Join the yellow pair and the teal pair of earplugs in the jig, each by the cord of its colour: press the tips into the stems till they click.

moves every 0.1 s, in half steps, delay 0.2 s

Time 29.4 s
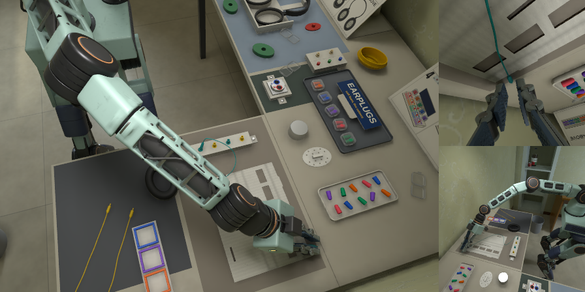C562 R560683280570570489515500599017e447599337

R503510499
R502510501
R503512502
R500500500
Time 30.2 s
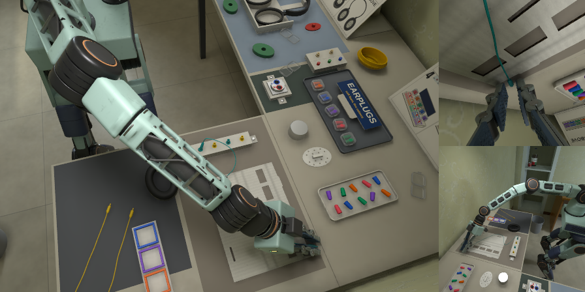C562 R561684280570570489515500599017e448600337

hold
hold
R500502500
R500506500499500502490
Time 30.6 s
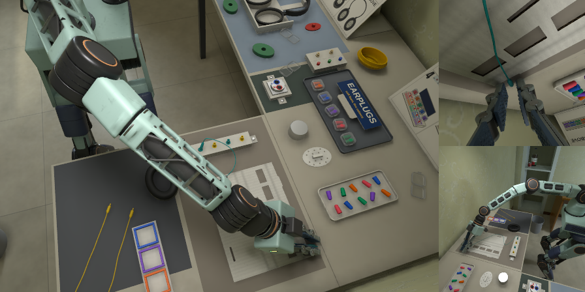C562 R561684280570570489515500599017e448600337

hold
hold
hold
R499500502
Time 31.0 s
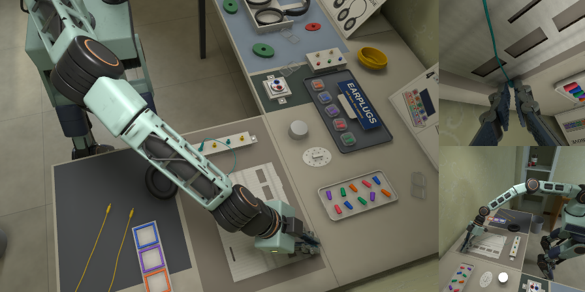C562 R561685280570571489515501599007e448600338

R499488502500498500500
R498472499498498499497
R492446497493494503500
R482426498489488509500
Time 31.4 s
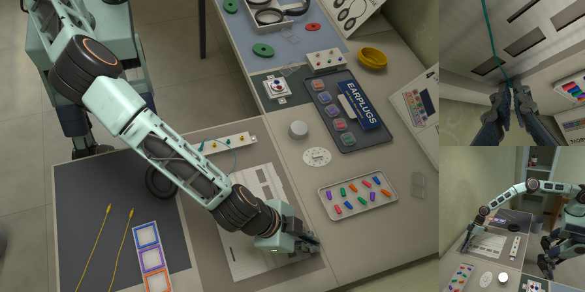C562 R561682280570571489514501599006e448598337

R465410506486480522500
R450402514479474534500
R436404532475472541500
R425414548474472545500
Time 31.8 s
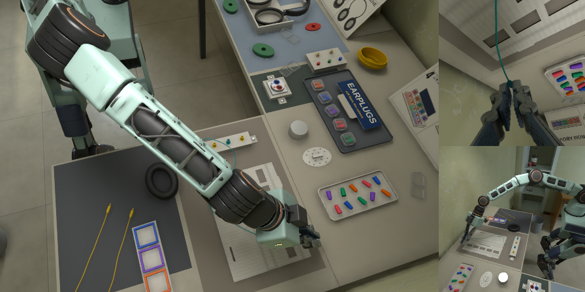C562 R555666281563577490503511599006e446586339

R416430562476474547500e493388565
R417442574478476548500e494400570
R416454586478478548500
R421464594478478548500
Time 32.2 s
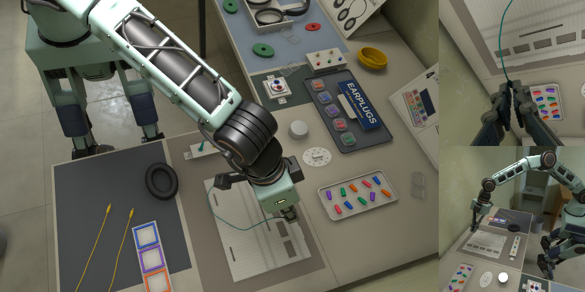C562 R539649292538591484477526594006e445561351

R426478600478474548500
R433490604476470547500
R444502602476468544500
R454510597477466542500
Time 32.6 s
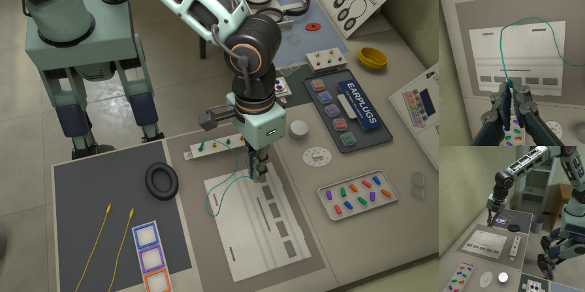C562 R523642312511595472451529582006e445543369

R466522590477464538500
R474530586477460535500e521494548
R482536577476458532500
R489542567477460530500
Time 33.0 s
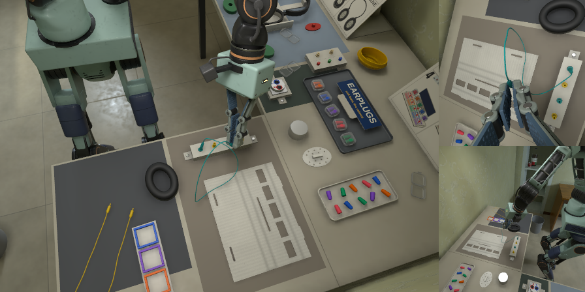C562 R514645333493589455424525560006e447535386

R495550562476458532500
R501558553476460529500
R504564541482468524500
R507568533488476521500
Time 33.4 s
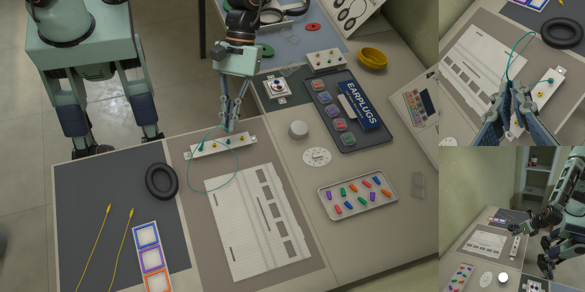C562 R512655347491577437405513529006e455537395

R507562522494486516500
R506546509500496507500
R502530501501498503500
R502516501
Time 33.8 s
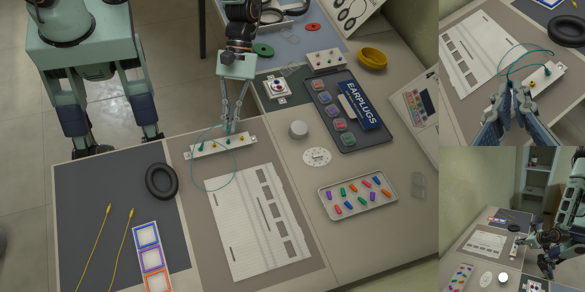C562 R513668353491570430401501514006e467547399

R501506503502500501500
hold
hold
hold
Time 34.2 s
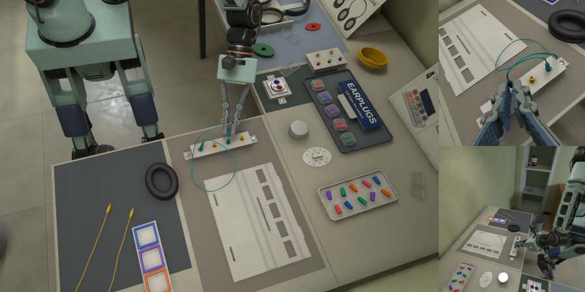C562 R513671354490571430401500513006e470550399

hold
hold
R498500499
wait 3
R503508499
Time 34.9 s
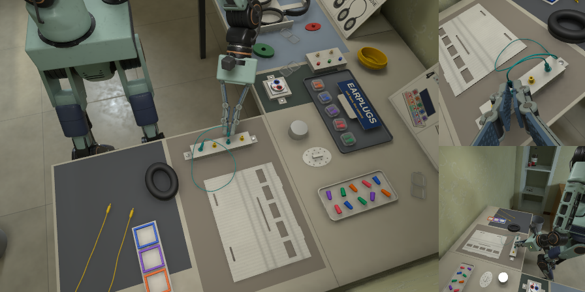C562 R513671353490571430401500513006e470550399

R504516501
R502520501
R502516501
R500516500
R500516500
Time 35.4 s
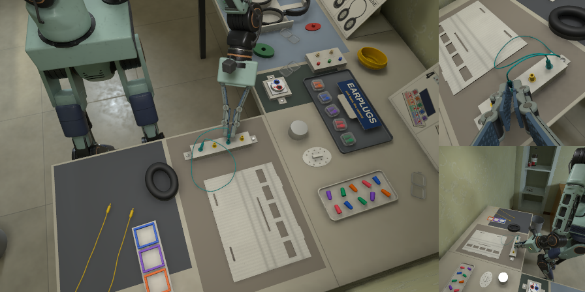C562 R514674354490571430401499514006e471551399

R500514500
R500516500
R500516500
R500514500
